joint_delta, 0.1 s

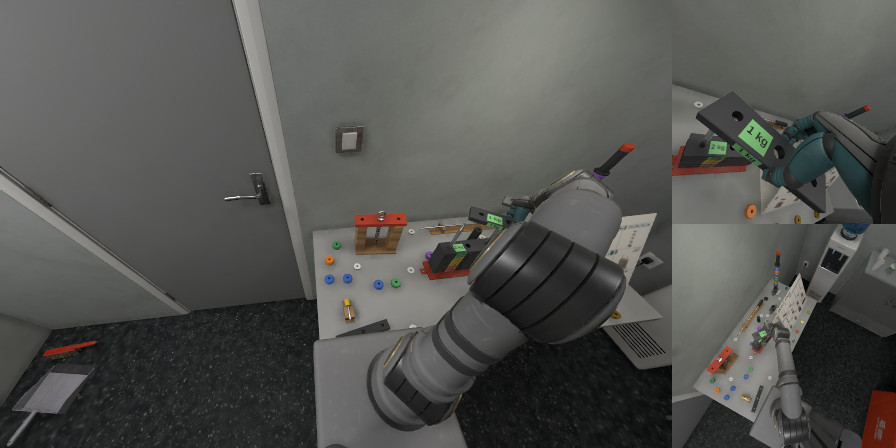R joints 48 6 -9 103 19 39 -30, 353 -356 344, -1 1 -100, 79 -61 -1, 42, tips 13 15 105, 18 68 105, 4 71 105. Torso joints 580. Base. Camera 17 148 790, 66 -8 -75, -12 -99 0

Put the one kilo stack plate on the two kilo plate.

R564586561414629565254485t503535488i499477495m500486497 B500500500
